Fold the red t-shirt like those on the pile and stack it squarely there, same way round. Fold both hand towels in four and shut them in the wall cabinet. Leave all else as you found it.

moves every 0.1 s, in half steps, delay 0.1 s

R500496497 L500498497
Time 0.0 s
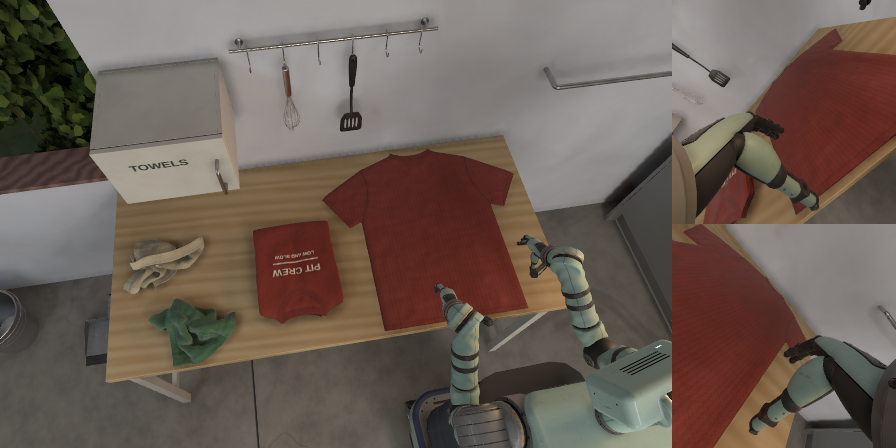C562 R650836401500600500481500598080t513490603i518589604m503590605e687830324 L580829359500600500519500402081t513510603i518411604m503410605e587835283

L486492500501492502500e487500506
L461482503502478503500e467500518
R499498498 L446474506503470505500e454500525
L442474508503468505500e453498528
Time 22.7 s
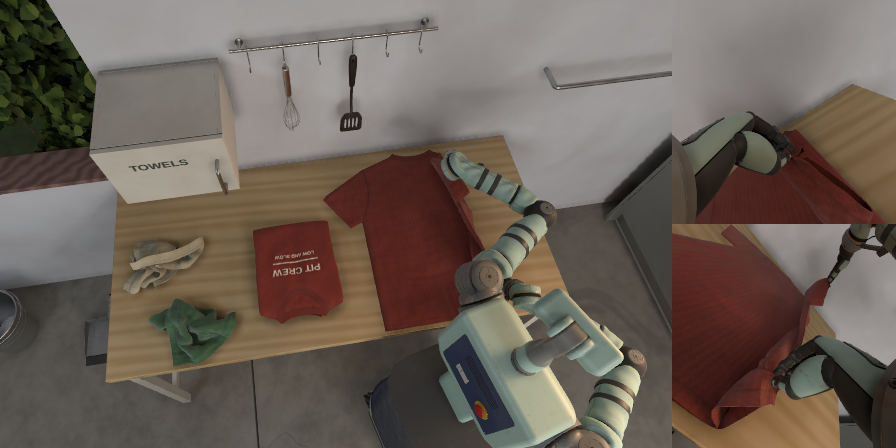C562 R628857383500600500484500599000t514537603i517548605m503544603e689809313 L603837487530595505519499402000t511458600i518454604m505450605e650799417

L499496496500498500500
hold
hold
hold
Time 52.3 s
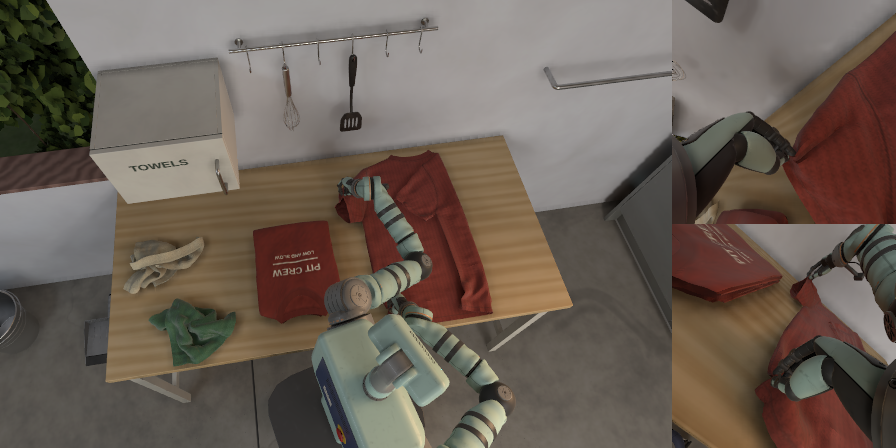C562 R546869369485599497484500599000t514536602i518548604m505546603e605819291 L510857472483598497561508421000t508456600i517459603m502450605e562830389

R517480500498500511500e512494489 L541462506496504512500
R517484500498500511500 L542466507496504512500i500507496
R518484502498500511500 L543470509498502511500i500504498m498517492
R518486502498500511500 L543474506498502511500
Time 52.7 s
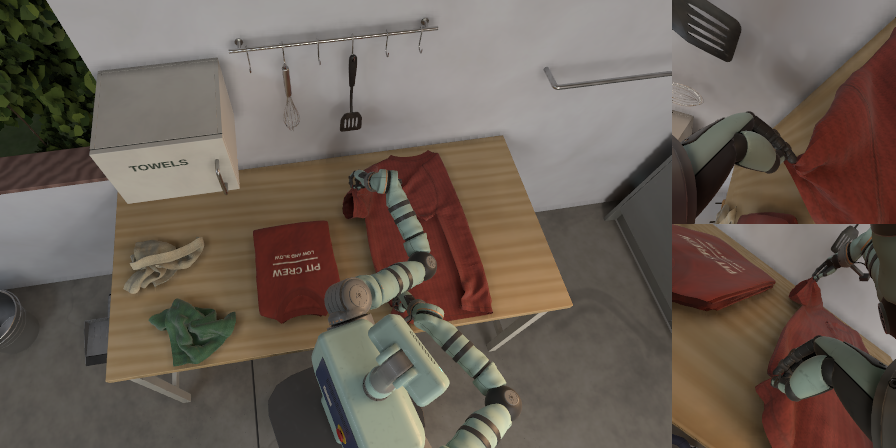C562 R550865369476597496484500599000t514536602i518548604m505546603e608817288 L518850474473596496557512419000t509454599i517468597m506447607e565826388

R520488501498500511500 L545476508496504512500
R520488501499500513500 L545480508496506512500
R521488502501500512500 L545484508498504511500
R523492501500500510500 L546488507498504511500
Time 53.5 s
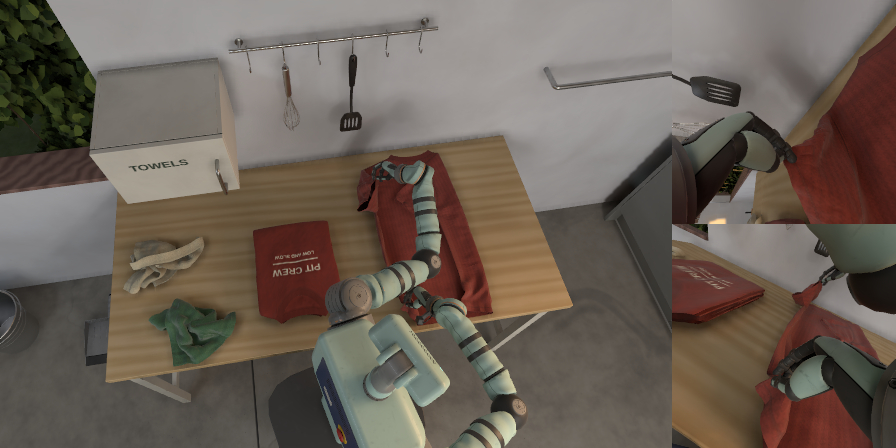C562 R559861371459591493484500599000t514536602i518548604m504546603e611819283 L540844479454589493550519415000t509452598i517468598m502447606e567822389

R520500501498500511500 L542502505496504512500
R519500499498500511500 L542500505496504512500
R513500498 L530498501497502507500
R506498498500500503500 L512496499
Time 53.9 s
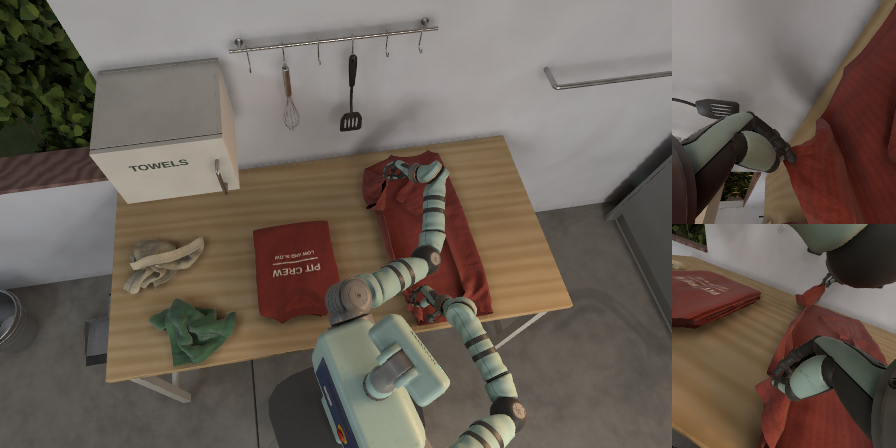C562 R564862372451587492484500599000t514536602i518548604m504546603e611822282 L549845480446584492546520413000t509452598i517468598m502447606e566820391

L500496497
hold
hold
R498498497
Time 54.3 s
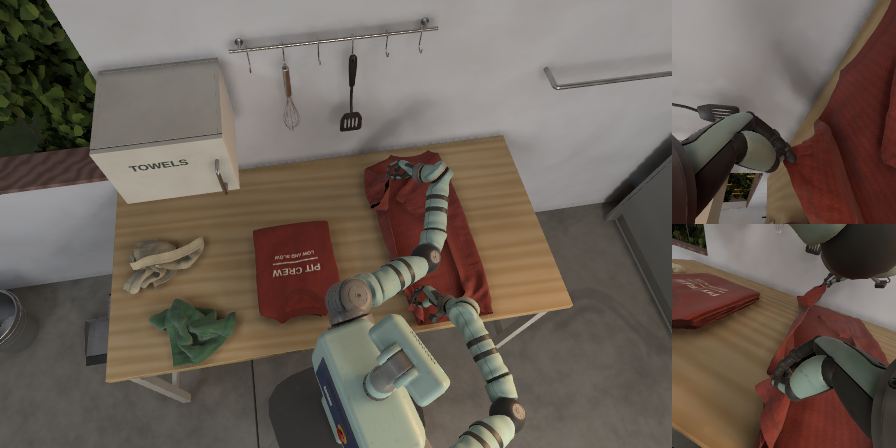C562 R564862372450586492484500599000t514536602i518548604m504546603e611822282 L550845480446584491546520413000t509452598i517468598m502447606e566820391

R496498498 L495496496 B501500500
R493498497 L492496496 B503499500
R491496497 L491496497 B504499500
R489496495 L489496495 B505499500
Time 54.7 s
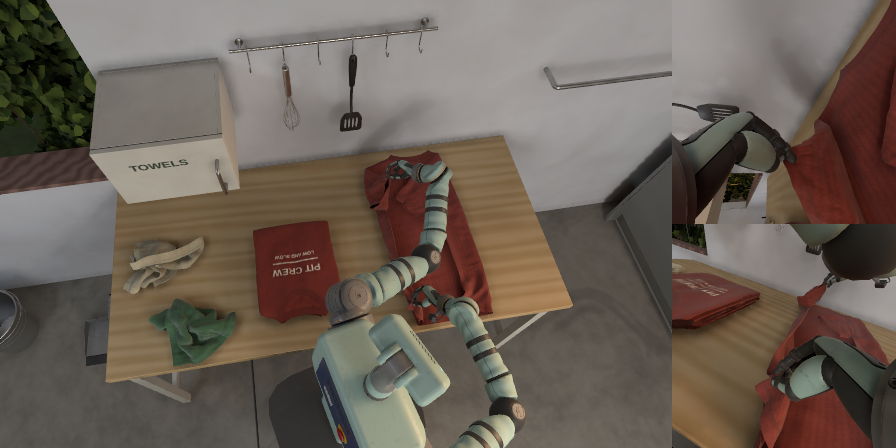C562 R564862372451587492484500599000t514536602i518548604m504546603e611822282 L549845480447584491546520413000t509452598i517468598m502447606e567820391

R485496493 L485496493 B507498500
R481498494 L481496494 B508498500
R481498494 L481496494 B509498500
R478496493 L478496493 B510498500
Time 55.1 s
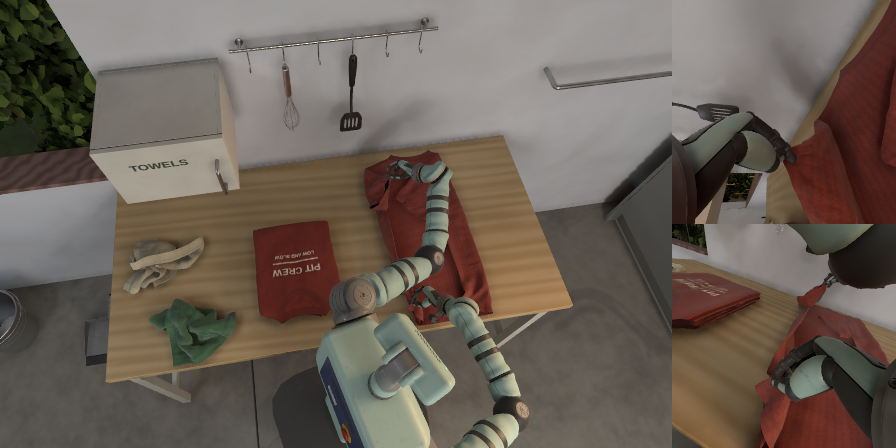C562 R564862372450586492484500599000t514536602i518548604m504546603e615822283 L549845480447584491546520413000t509452598i517468598m502447606e570822391

R477496494 L475496493 B511497500
R474498494 L474496494 B512497500
R473496492 L473496492 B513497500
R471496493 L471496493 B514497500
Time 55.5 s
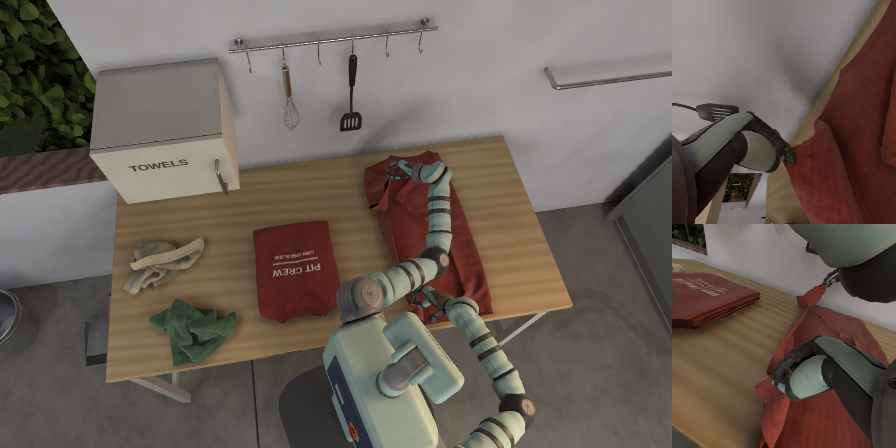C562 R564862372451587492484500599000t514536602i518548604m504546603e618822285 L549845480447584491546520413000t509452598i517468598m502447606e574824391

R468498493 L470496492 B515496500
R468498493 L468496493 B515496500
R469496490 L469496490500500503500e499506498 B515496500
R466496490 L467496491 B516496500
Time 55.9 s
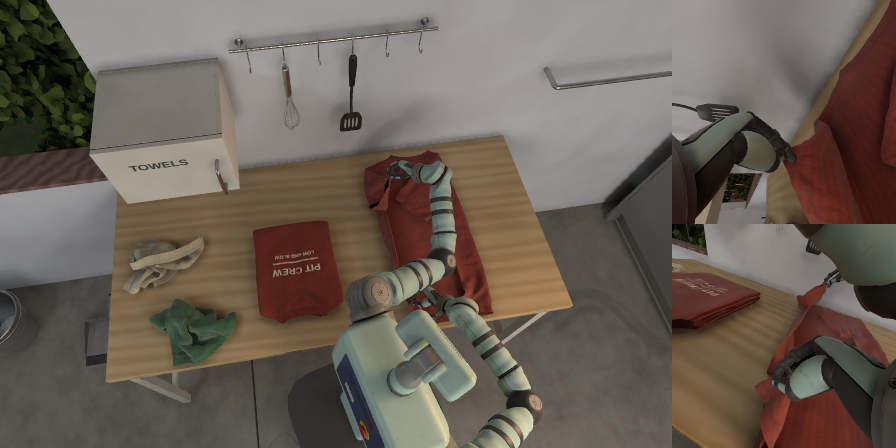C562 R564862372451587492484500599000t514536602i518548604m504546603e624822287 L549845480447584491546520413000t509452598i517468598m502447606e580826391

R465496492 L465494492 B516496500
R468498493 L465496492 B516497500
R467498491 L465496492 B516497500
R465496492 L467496491 B516496500
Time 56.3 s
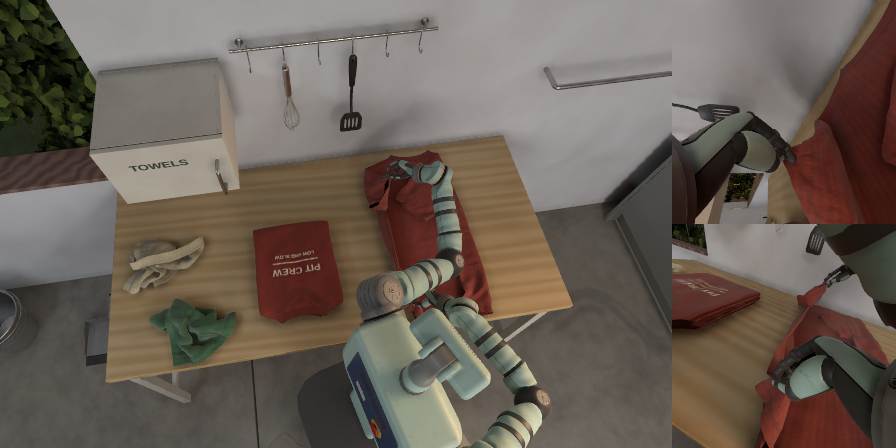C562 R564862372451587492484500599000t514536602i518548604m504546603e630822291 L549845480446584491545520413000t509452598i517468598m502447606e588828392

R467496491 L467496491 B516496500
R469496490 L469494490 B515496500
R470498492 L470496492 B515496500
R468498493 L468496493 B514497500
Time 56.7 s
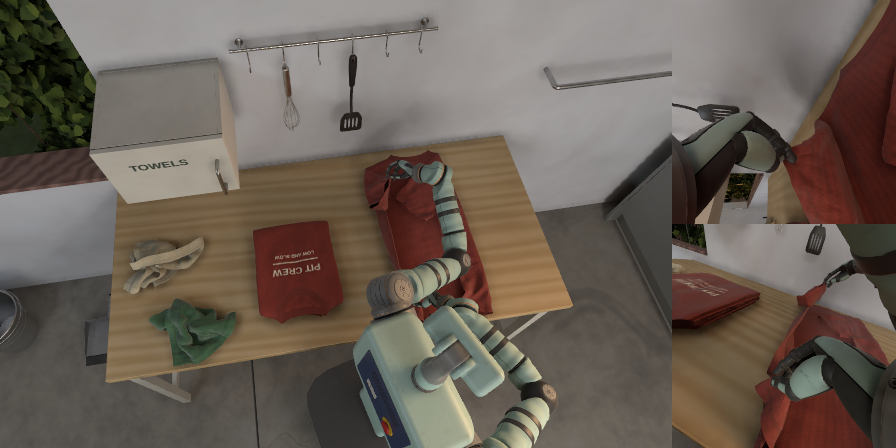C562 R564862372450586492484500599000t514536602i518548604m504546603e635823294 L550845480446584491545520413000t509452598i517468598m502447606e594830393

R471496493 L471496493 B513497500
R474496494 L474496494 B512497500
R475496493 L475496493 B512497500
R478496493 L478496493 B511497500
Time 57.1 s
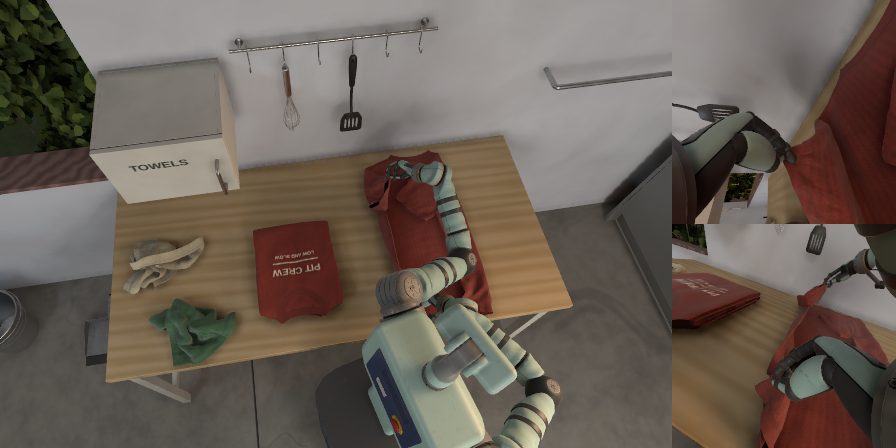C562 R564862372451587492484500599000t514536602i518548604m504546603e638824296 L549845480446584491545520413000t509452598i517468598m502447606e597832394

R479498495 L479496495 B510498500
R481498494 L482496495 B508498500
R484498494 L484496494 B507498500
R487496495 L485496493 B506499500
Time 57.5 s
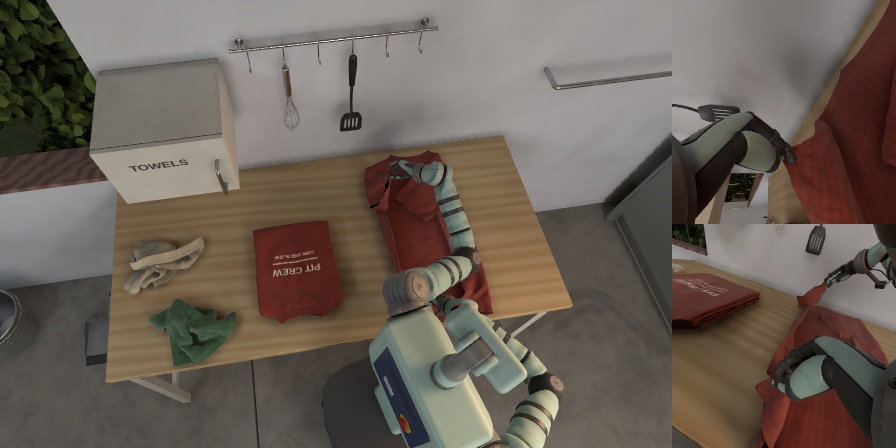C562 R564862372450586492484500599000t514536602i518548604m504546603e641824299 L550845481446583491545520413000t509452598i517468598m502447606e601833395

R489496495 L489496495502500499500 B505499500
R493498497 L493496497 B503499500
R495498496 L495496496 B502499500
hold
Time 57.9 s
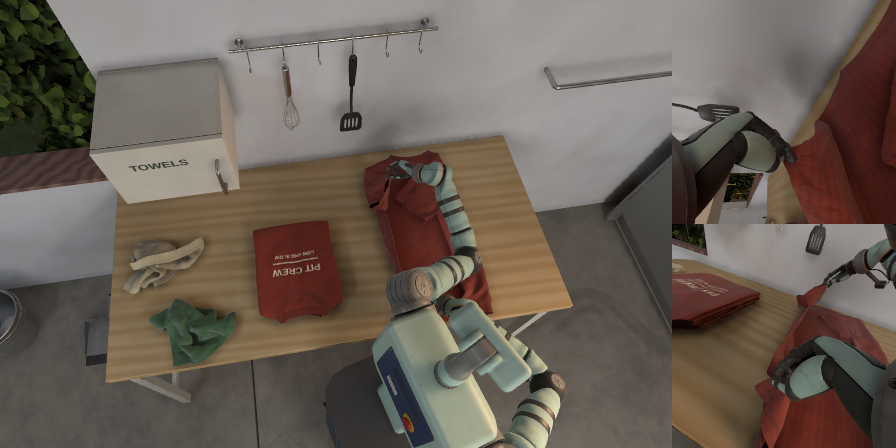C562 R564862372450586492484500599000t514536602i518548604m504546603e642825299 L550845480446584491546520413000t509452598i517468598m502447606e602833396

hold
hold
hold
hold
hold
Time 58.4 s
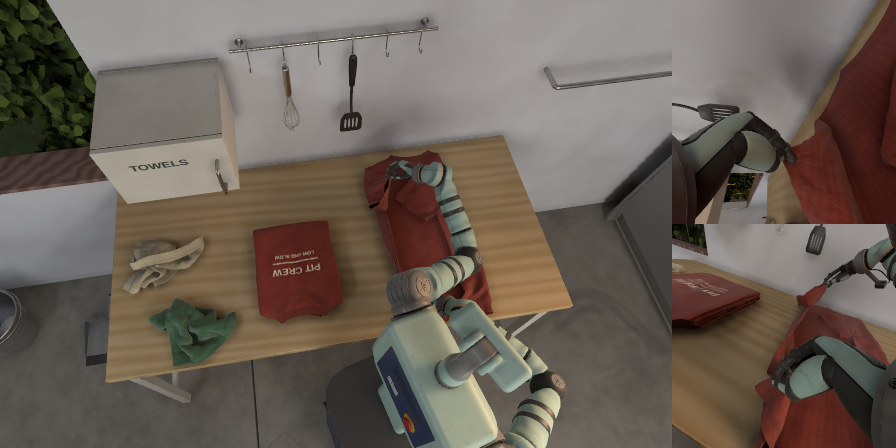C562 R564862372450586492484500599000t514536602i518548604m504546603e642825299 L550845480446584491546520413000t509452598i517468598m502447606e602833396

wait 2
R506498498501500504500e505496497 L516498501495506503500
R516500501499500508500e513492494 L535500505490512510500
R518502502498500511500e514490493 L542504505488514511500
R518502502498500511500e514492493 L542508505488514511500
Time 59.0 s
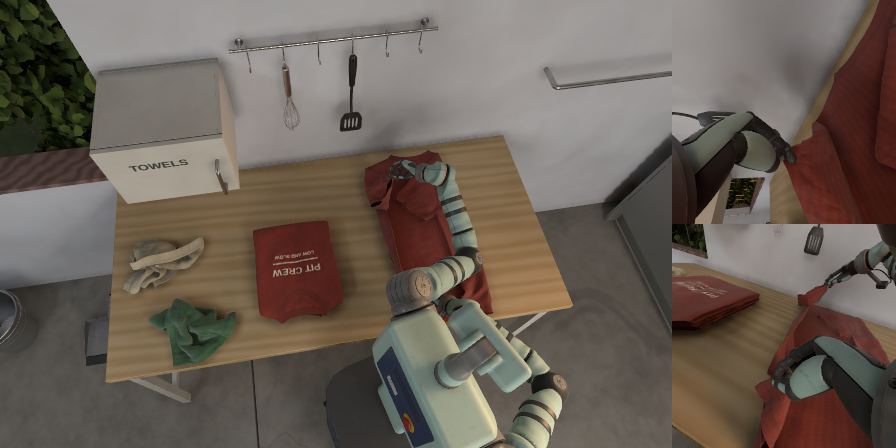C562 R566862372448585491484500599000t514536602i518548604m504546603e643824299 L553845481443581491541518411000t509452598i517468598m502447606e603833395

R518502502498500511500e510500490 L541510503488514511500
R517506500498500511500e508508487 L538514503487514509500
R517508500498500511500 L538516505489512508500
R517508500498502511500 L538518505487512509500
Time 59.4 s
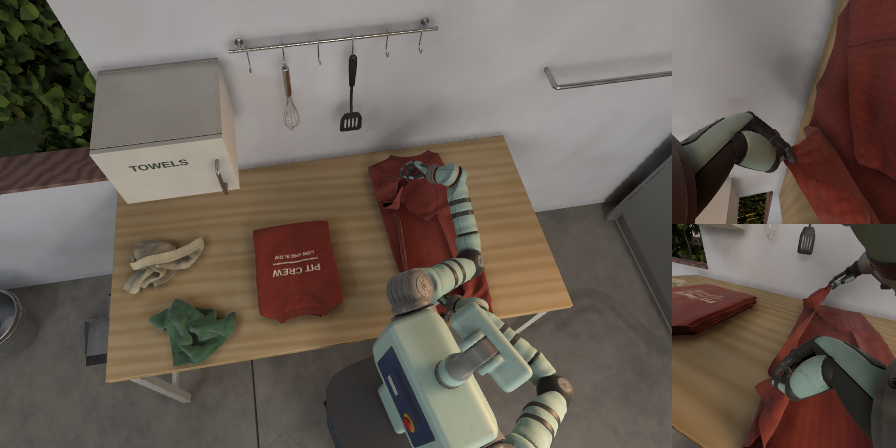C562 R570864373440579490484500599000t514536602i518548604m504546603e646824296 L563849483435575489529511405000t509452598i517468598m502447606e603834393

R517508500498502511500 L536522502487512509500
R517510500498500511500 L533526502487512509500
R514512500501500512500 L531528503487512509500
R512512499501500512500 L529530504487512509500
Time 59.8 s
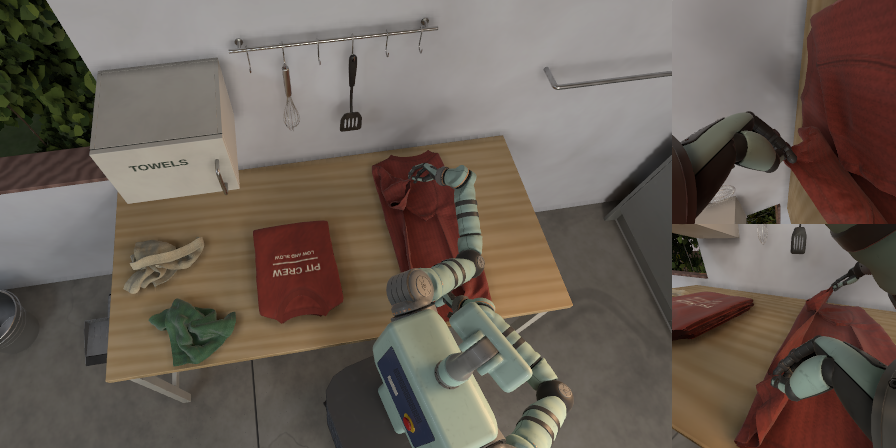C562 R574867373433573489484500599000t514536602i518548604m504546603e646829292 L571855484428568488519503402000t509452598i517468598m502447606e603834393

R512512499498500511500 L528532502485512510500
R512512499498500511500 L526534502485512510500m502517492
R510514500498500511500 L523536501484510509500
R509514499499500508500 L517534500486510507500
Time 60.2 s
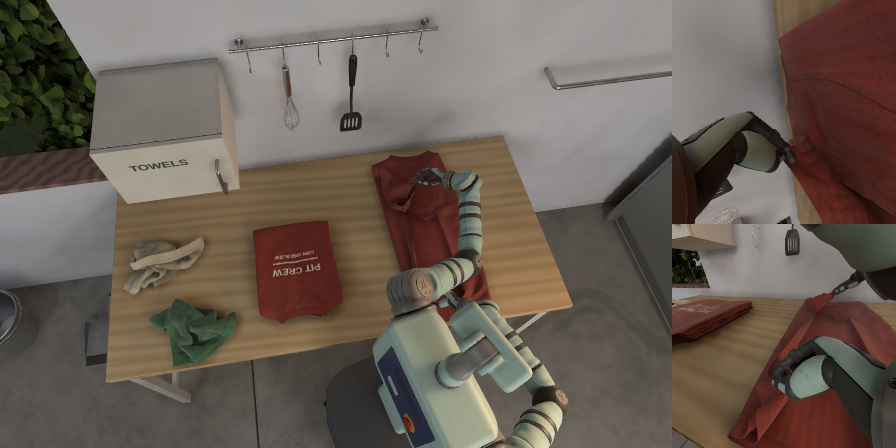C562 R577870374427567489484500599000t514536602i518548604m504546603e644835290 L577863485421561487511493401000t510452598i517468598m503447606e601835395

R503508498499500506500 L509518499t507482488
L503502498498502501500
L500496497
Li500505497
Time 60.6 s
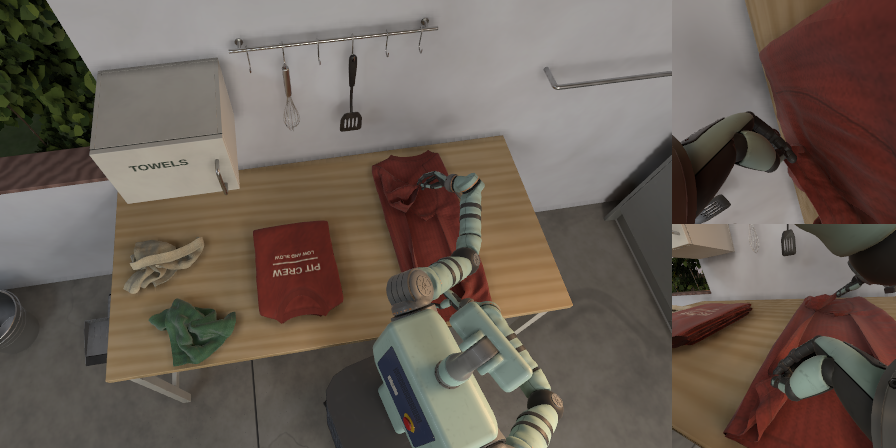C562 R577871374424564488484500599000t514536602i518548604m504546603e643837289 L580867485419557487508488401000t510452598i517468598m505447607e600835396

hold
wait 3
L507496500500500497500
L518498502499502496500
L521498502499502496500
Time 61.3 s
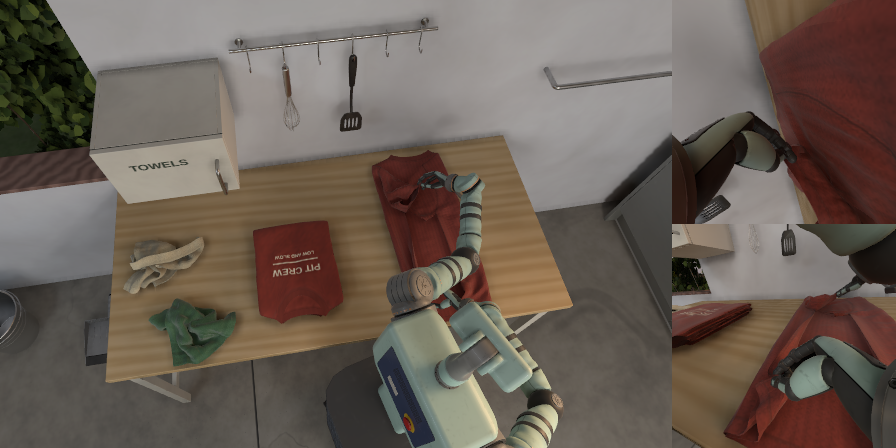C562 R577871374424564488484500599000t514536602i518548604m504546603e643837289 L581867486420558487508488401000t510452598i517468598m505447607e601834397

L519498503499500496500
L519498503499500496500
L521498502501502494500
L519498503501502494500
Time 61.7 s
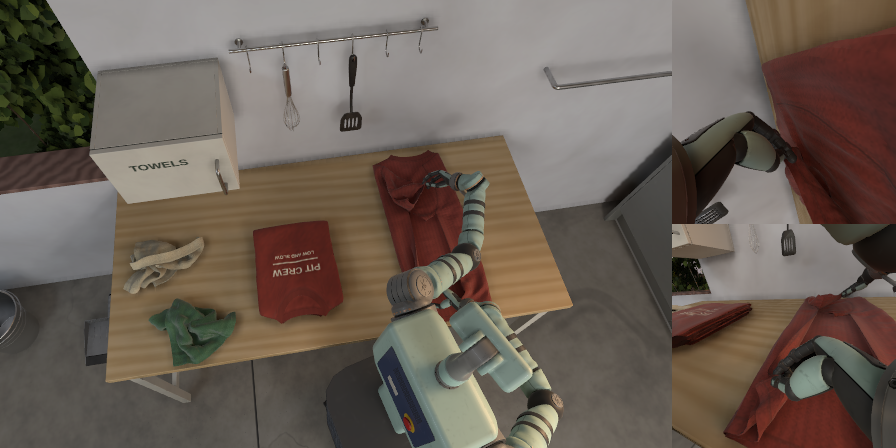C562 R577871374424564488484500599000t514536602i518548604m504546603e643837289 L586868487422561487506487401000t510452598i517468598m505447607e601832399

L519496503499502496500
L521498502498502494500
L518498502
L510496500500500497500
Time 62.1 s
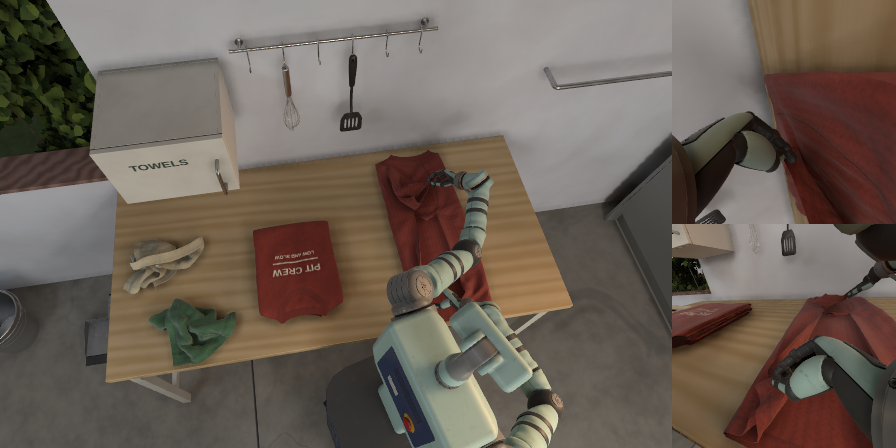C562 R577871374424564488484500599000t514536602i518548604m504546603e643837289 L591868488424564488505486401000t510452598i517468598m505447607e601829401

hold
hold
hold
hold
R502498496t503527484i498480490 Lt506484490i500504498m499516493
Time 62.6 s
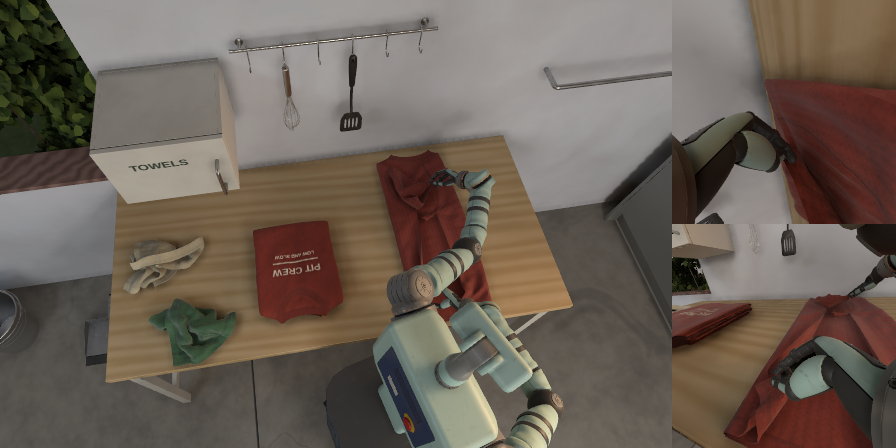C562 R577871374424564488484500599000t514536602i518548604m504546603e643837289 L592868489424564488505487401000t510452598i517468598m505447607e601829401

Rt501516493i499488495m499497499 L499496498t504496498i500496502m499512495
R501496494t499500500i499498499m499502501 Lt503512505i501486506m500505498
R501496494t498491502i499503501m499505502 L499496498t504518506i501484506m501503498
R501496494t498489502i499505501m500507502 L499496498t504525506i501482505m501499498
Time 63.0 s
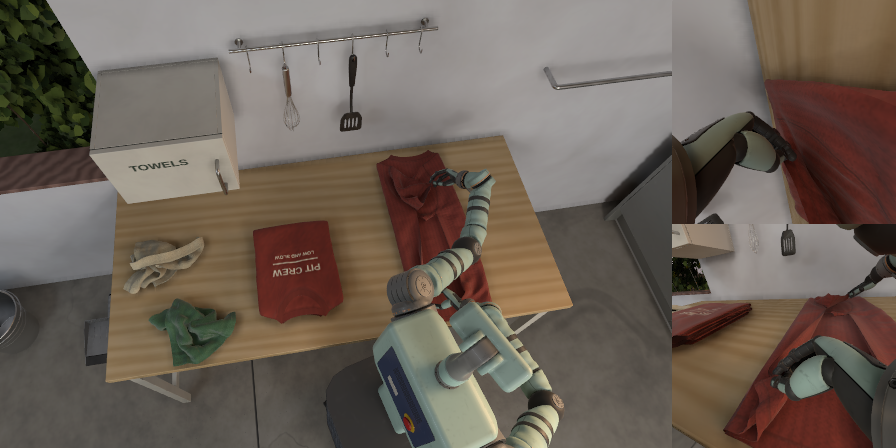C562 R578872374424564488484500599001t514534603i518549605m503548604e643837288 L592868489424564488505487401000t509455599i517463601m503448607e601828402

R501496494t499490502i500504501 L499496498t505523506i501488504m501503498
R503496493t500492500i500505500m500505500 L499494498t506525504i500487503m501496499
Rt500498500i500501500m500501500 L499494498t501506501i500496501m500498500
R501498494t500496500i500504500m500504500 L499496498t499503499i500493500m500493500
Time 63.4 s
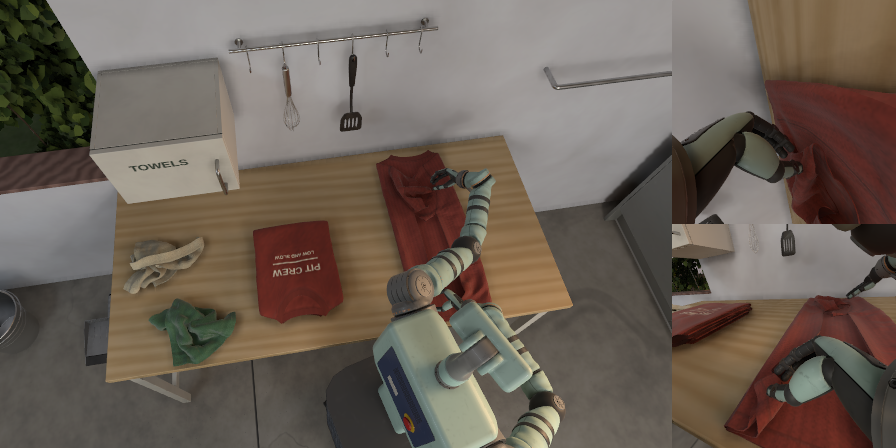C562 R579871373424564488484500599017t513524604i518554605m504554605e644837288 L592868489424564488505487401021t514481605i518447605m504447605e600828403

R501498494t500499500i500502500m500502500 L499496498t498496499i500497500m500498500
R503498493t500495500i500505500m500505500 Lt499502499i500494500m500494500
Rt500499500i500502500m500502500 L499494498t500501500i500497500m500498500
R502496496t500495500i500505500m500505500 Lt500506500i500494500m500494500
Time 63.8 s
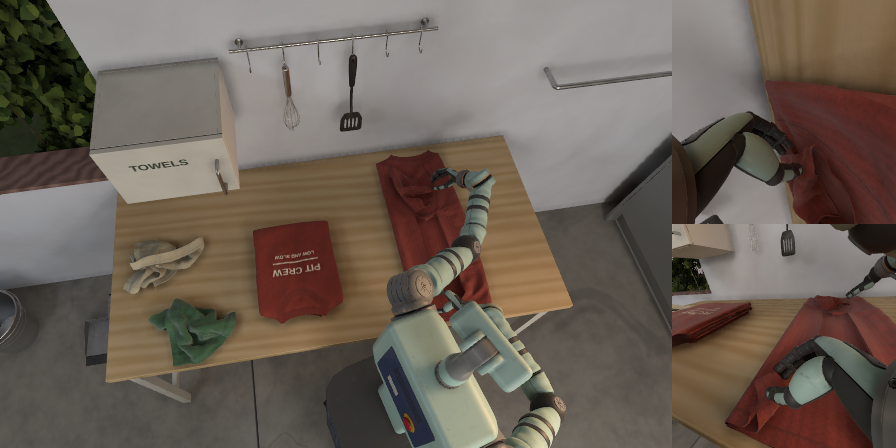C562 R579872372424564488484500599023t513522605i518557605m503557605e644837287 L592868490424564488505487401024t513479604i518443605m504442605e600828403

R502494496500500497500t500498500i500502500m500502500 L499492498500500497500t500502500i500498500m500498500
R504484495502500489500t500496500i500504500m500504500 L502480499505498489500t500506500i500494500m500494500
R504474495503500483500t500498500i500501500m500501500 L505466497507494483500t500502500i500498500m500498500
R505470497502500479500t500497500i500503500m500503500 L505460494510494479500t500507500i500493500m500493500
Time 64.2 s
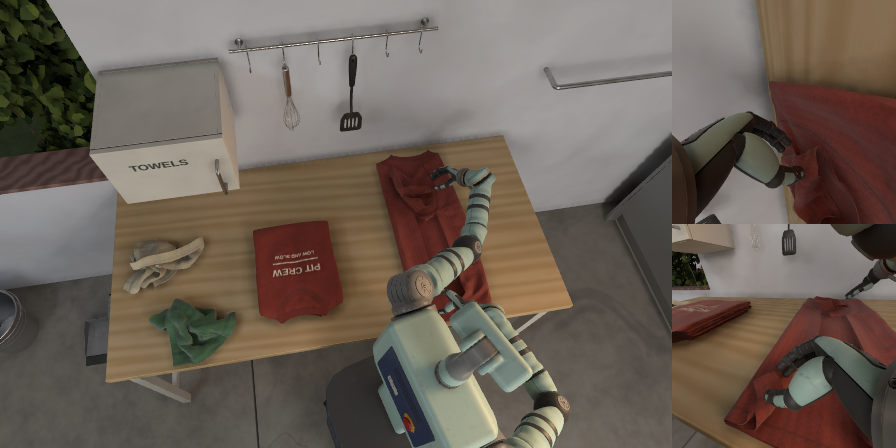C562 R580870372428568489484500599030t512518605i518561606m503561605e646835287 L593866490428568488505488401033t513484604i518438605m504438605e601827403

R508468497504500478500i500501500e523442518 L505460494510494479500t500502500i500498500m500498500
R505468497506500477500t500497500i500502500 L505460497510494479500t500507500i500493500m500493500
R500470497504500478500m500501500 L500462497508494480500t500502500i500499500m500499500
R488478494503500481500 L482468491508494480500t500507500i500493500m500493500
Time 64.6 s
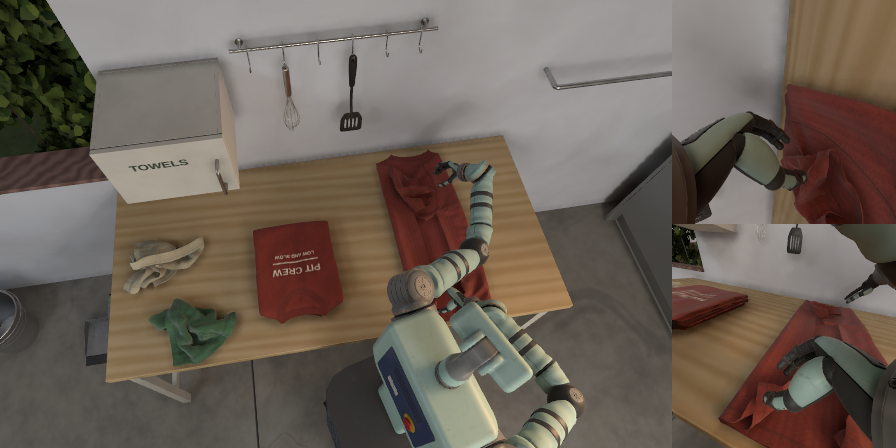C562 R582864372440580491484500599034t512516605i518563606m503563605e651823291 L595859490441580490508494401044t513489604i518432605m504432605e605824399

R472488491503500483500 L459474487507494478500t500502500i500499500m500498500e515496480
R463494489502500486500 L448478485507494478500t500507500i500493500m500493500e513496484
R463494489502498486500 L447480483508492480500t500502500i500498500m500499500
R464494491501500484500 L447480483508492480500t500507500i500493500m500493500
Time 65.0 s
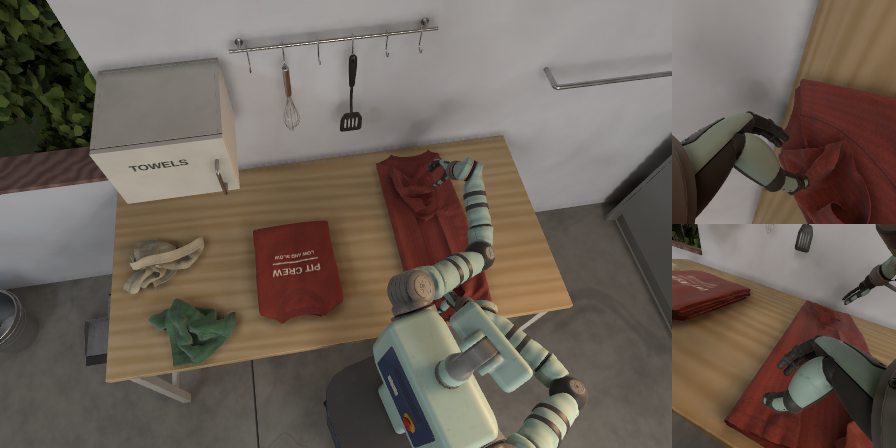C562 R577862371451587492484500599036t512515605i518563606m503563605e651817295 L587854488455589492512498401054t512494605i518427606m504427605e608823395

R467494491502500486500 L454480486508494480500t500508500i500493500m500493500
R478496493503500491500 L470486492504496488500
hold
hold
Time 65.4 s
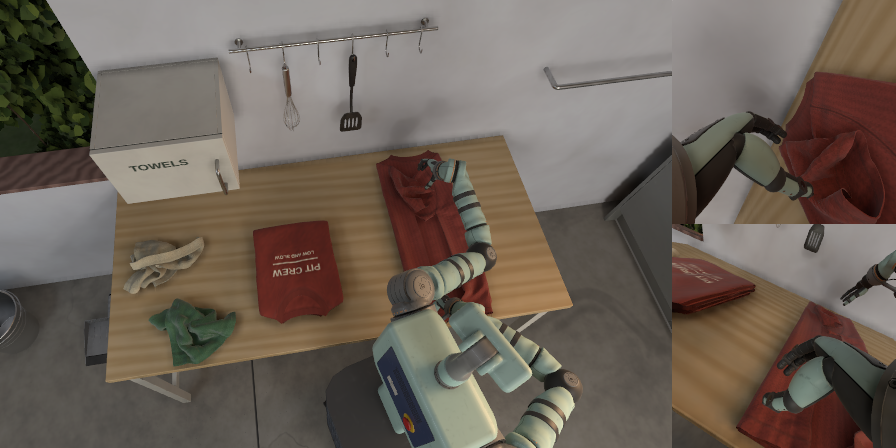C562 R571862370459591494484500599036t512515605i518563606m503563605e648815299 L579852486467594495516500401069t512501605i518420606m504420605e610822394

hold
hold
L498496497
hold
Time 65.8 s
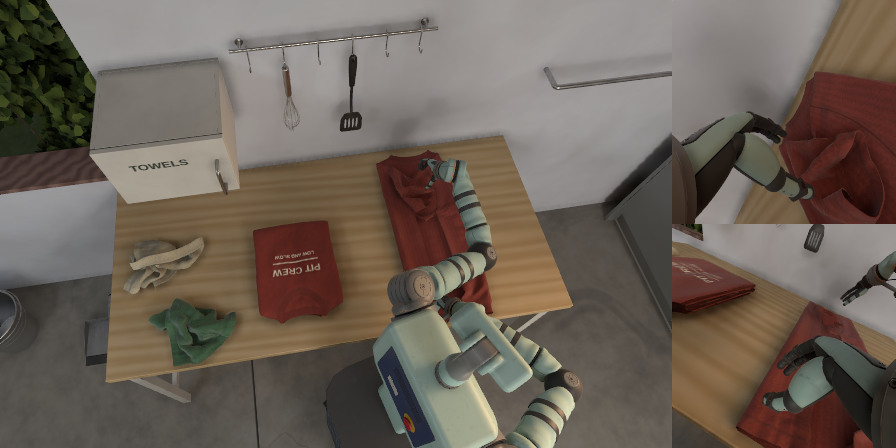C562 R572862370458591494484500599036t512515605i518563606m503563605e648815299 L579852486466594494516500401070t512502605i518420606m504420605e609822394

R498498497
hold
hold
R522498514500500493500t501502500i500499500 L473504497t500498500i500501500m500501500
R544498532501500484500t501508499i500495499m500498499 L448510495t500494501i500503500m500502500
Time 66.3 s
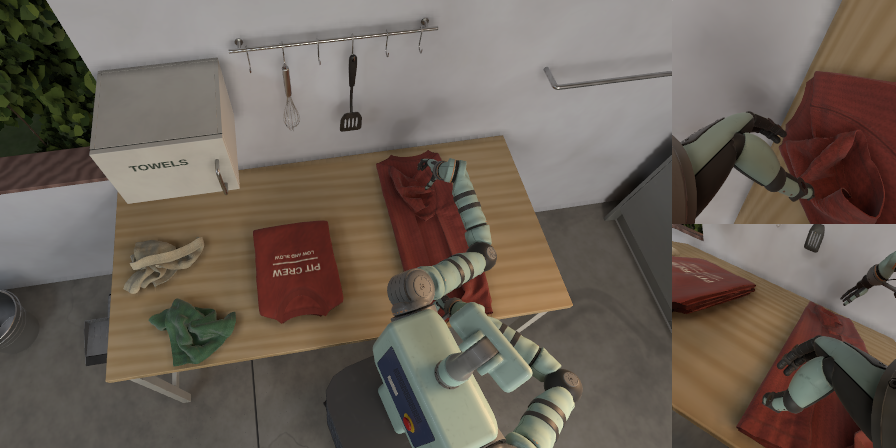C562 R572862370459591494484500599036t512515605i518563606m503563605e648815299 L579852486466594494516500401070t512502605i518420606m504420605e609822394

R552500539503500481500t500503500i500497500m500498500 L439512493t500498500i500501500
R552500539503500481500t500507499i500495499m500497499 L439514493t500493500i500504500m500503500
R552500537503500481500t501516496i500489498m500494499 L439514493t501482500i500511501m500507500
R552500537505500482500t500503500i500497500m500496500 L438512495t500499500i500502500m500503500
